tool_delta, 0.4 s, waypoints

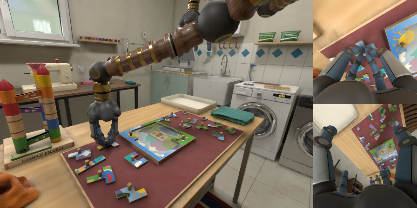R 184 -52 905, 0 100 0, -54 0 -84, 195, tips 0 -110 179, 109 0 179, 0 109 179, -109 0 179. L -203 346 565, 0 100 0, 48 0 88, 10, tips 0 13 180, 14 0 180, 0 -16 180, -15 0 180. Camera 388, 1 30 95, 100 -3 0

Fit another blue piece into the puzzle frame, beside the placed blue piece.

R500500500500500500500 L499501482500500501490t500489493i484500489m500515490r516500490
